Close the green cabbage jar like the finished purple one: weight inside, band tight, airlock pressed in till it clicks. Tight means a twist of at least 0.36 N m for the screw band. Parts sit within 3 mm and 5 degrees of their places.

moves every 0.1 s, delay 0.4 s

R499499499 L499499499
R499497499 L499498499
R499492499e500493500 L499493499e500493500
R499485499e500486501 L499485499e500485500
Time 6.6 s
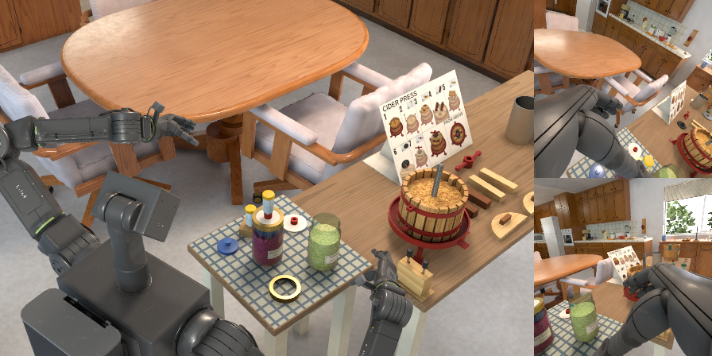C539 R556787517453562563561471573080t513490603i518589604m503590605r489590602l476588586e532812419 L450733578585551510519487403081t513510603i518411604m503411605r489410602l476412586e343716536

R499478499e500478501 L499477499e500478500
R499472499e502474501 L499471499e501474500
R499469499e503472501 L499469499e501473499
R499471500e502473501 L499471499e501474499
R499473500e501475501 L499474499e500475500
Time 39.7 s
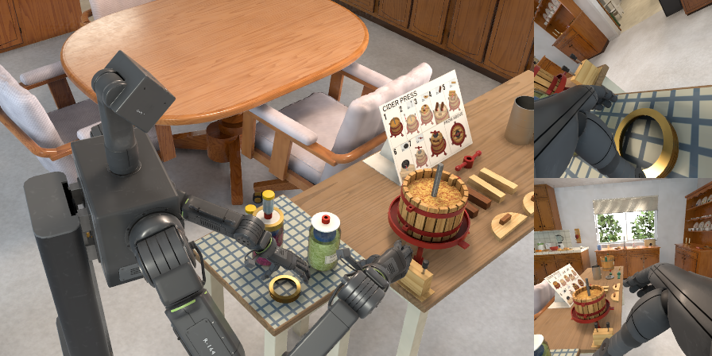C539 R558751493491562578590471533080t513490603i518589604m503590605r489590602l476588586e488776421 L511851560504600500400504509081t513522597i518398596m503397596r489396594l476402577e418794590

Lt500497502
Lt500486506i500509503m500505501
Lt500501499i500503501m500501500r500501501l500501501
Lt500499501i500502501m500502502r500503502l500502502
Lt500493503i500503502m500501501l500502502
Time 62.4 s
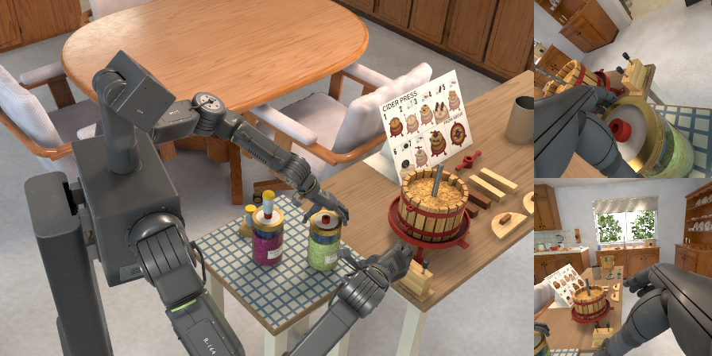C539 R558751493491562578590471533080t513490603i518589604m503590605r489590602l476588586e488776421 L539819590499600500401499485081t513519598i518402599m503401600r489401598l476404580e453747615

hold
hold
hold
Lt500497502i500503502m500504502r500506503l500504503
Lt500495503i500504503m500505503r500507504
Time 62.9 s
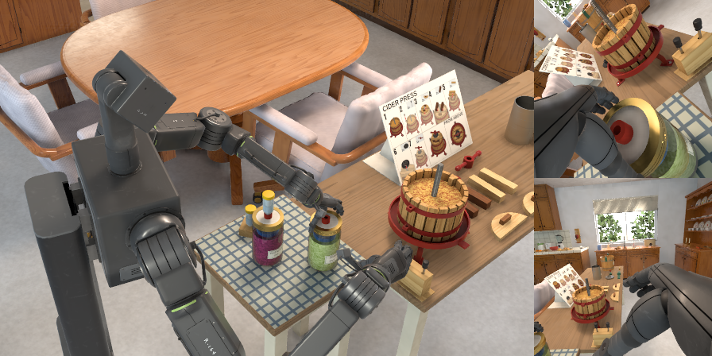C539 R559751493491562578590471533080t513490603i518589604m503590605r489590602l476588586e488776421 L540818590500600500425500434081t513519598i518402599m503401600r489401598l476404580e457751609

Lt500496502r500507503l500504503
Lt500497502i500505503m500504503r500506502l500505503
Lt500498501i500506503m500504503r500506501l500504503
Lt500496502i500506503m500505502r500504501l500504503
Lt500493503i500501501m500506501r500506500
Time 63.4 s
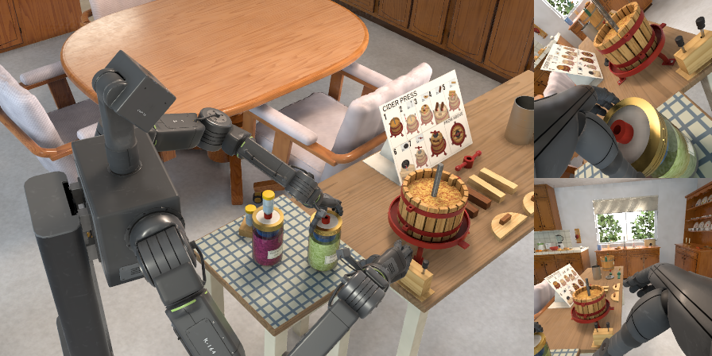C539 R558751493491562578590471533080t513490603i518589604m503590605r489590602l476588586e488776421 L540818590500600500425500433081t513516600i518405601m504405602r489406601l476407582e457751608

Lm500506500r500506500l500503502
Lt500493502i500507503m500501501r500502500l500503502
Lt500484503i499512504m500504501
Lt500475504i499517505m500507501
L498500500t500475504m500509501r501503501
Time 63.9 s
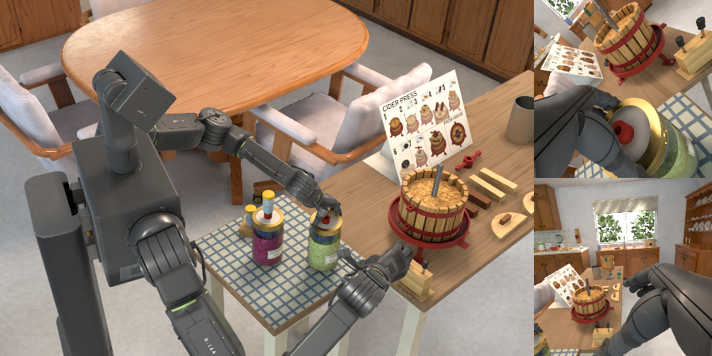C539 R558751493491562578590471533080t513490603i518589604m503590605r489590602l476588586e488776421 L540818590500600500425500433081t513513602i518407602m504410605r489415602l476413586e457751608

L498501500500501500500t501473504i500521505m500513500r501505501l500502501
L498505500500507500500l500503502
L498507500500516500500i500520505e496497506
L498508500500531500500t500471504m500510501e490494513
L498507499500544501500e488490516
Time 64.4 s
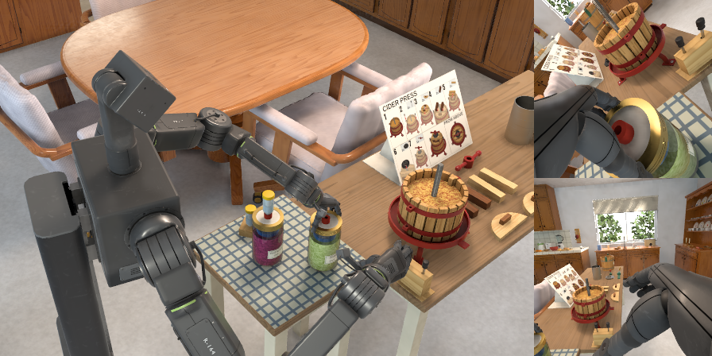C539 R558751493491562578590471533080t513490603i518589604m503590605r489590602l476588586e488776421 L540818590500600500425500434081t513510603i518408603m503411605r489415602l476416588e457751609

L497507500500553501500e489488516
L497508500499554501500e495485511
L497508500499550500500
L498507500500546500500
L498507501500544500500
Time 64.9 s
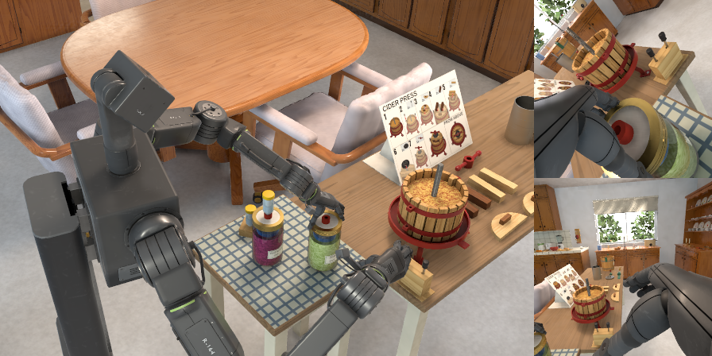C539 R558751493491562578590471533080t513490603i518589604m503590605r489590602l476588586e488776421 L540818590500600501403500476081t512511603i518408603m503411605r489416602l477420590e453747614

L498507501500544500500
L498507500500546500500t500482504i500511504m500506501r500502500l500499500
L498507500500550501500t499497501i500502501m500501500r499500500
L498506499499547500500t499501500i500499500m500499500r500499500
L498503499499531500500t499501499i500499499m500498500r500498500l500499499
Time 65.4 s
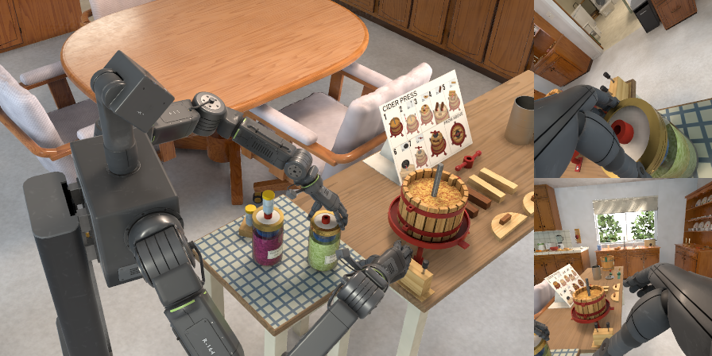C539 R558751492491562578590471533080t513490603i518589604m503590605r489590602l476588586e488776421 L540818590500600501411499546081t512511603i518409603m503411605r489416602l477420590e453746615

L498501499499512500500t499500499i500500499m500498499r500497500l500498499
L497498500500495501500t499499500i500500499m500497499r500497500l500497499
L497497501501482500500t499502498i500494495m500492495r500489496l500492496e488494518
L497498502501466500500t499504497i501491493r501488495l500489493
L498498501500456500500i501495495
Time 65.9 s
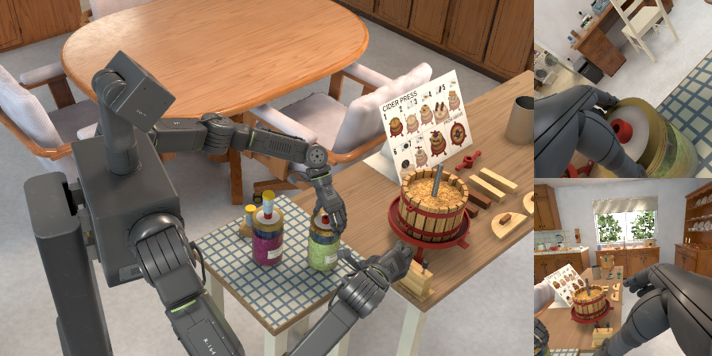C539 R559752493491562578590471533080t513490603i518589604m503590605r489590602l476588586e488776421 L540819590500600500449500586081t512518600i517405602m503409605r489414602l476419589e460752604

L498499499499453499500t501500499i500500499
L498499498499456499500t502499500i500503502l500496497
L497499498499457499500t502499500e500484506
L498499498499456500500t502500500l500497498
L499499499499452499500t501500501
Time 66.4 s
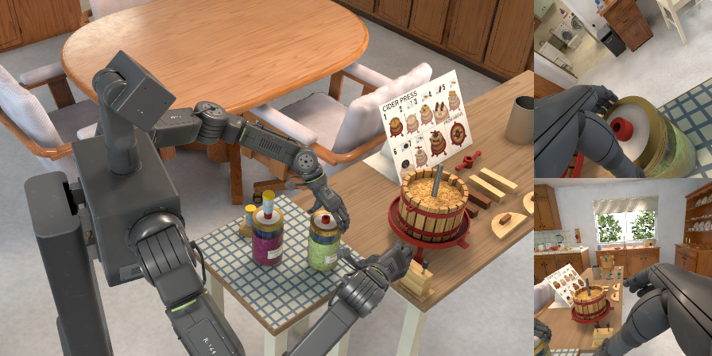C539 R558751493491562578590471533080t513490603i518589604m503590605r489590602l476588586e488776421 L540819591499600502414499551081t511521598i518399597m503401600r490401597l476407582e453746614

L500498500500449498500
L500498501500446498500
L500498501501448499500t499500500e516514479
L500499501501462499500
L500499500501480500500
